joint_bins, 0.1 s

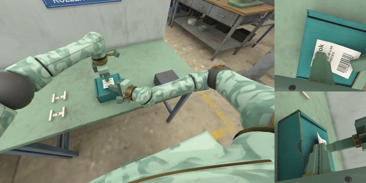R joints 68 38 -98 115 -13 -47 27, 512 -10 82, 73 62 -27, 34 0 94, 0. L joints 90 0 -89 53 115 -103 -4, 579 2 77, 0 0 -100, -100 0 0, 0. Torso joints 298. Base. Head -20 54. Camera 149 -25 504, 55 -20 -81, -34 -94 0

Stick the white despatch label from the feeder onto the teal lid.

128 128 128 128 128 128 128 1 128 128 128 128 128 128 128 0 128 128 128 128 128 128
